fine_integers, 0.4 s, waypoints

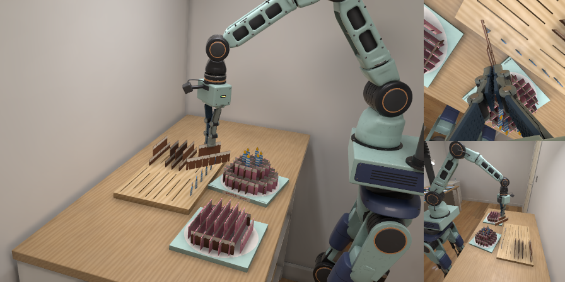R 517 145 196, 1 0 -100, 75 -66 1, 1. Base. Camera 212 1281 669, 24 -90 -37, -96 -28 6
51682,14540,19584,28544,12904,164,137,0,0,0

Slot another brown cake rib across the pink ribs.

46837,26839,19602,30796,6291,142,2,-1,10,0
